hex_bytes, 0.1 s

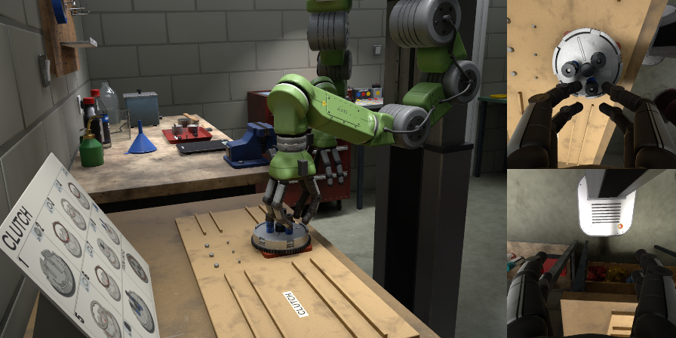R 197 374 1284, 0 100 0, 38 0 -93, 126, tips 18 -74 147, 18 74 147, -18 74 147, -18 -74 147. L 70 343 864, 0 100 0, 89 0 46, 28, tips 18 22 146, 18 -22 146, -18 -21 146, -18 20 146. Base. Camera 430, -1 26 97, 100 4 0

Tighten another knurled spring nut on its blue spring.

800800800800800800000800800800800800800800800800800800800800800800800800800C9D800800800800800800800800800800800800800800800
